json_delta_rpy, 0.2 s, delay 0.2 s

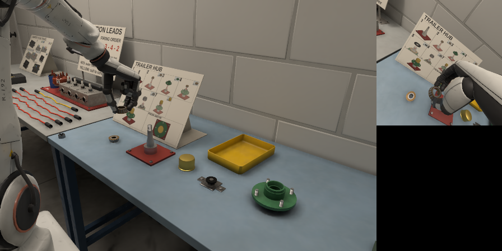R 541 383 160, 0 1 -100, 100 3 0, 32, tips 21 40 176, 34 95 178, 8 92 177, -14 61 80, -31 59 72. Camera 28 -462 492, 66 64 -39, 71 -71 2

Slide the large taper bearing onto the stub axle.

{"arm": {"position": {"x": 4.6, "y": -21.6, "z": 6.6}, "grip": 0.12}}
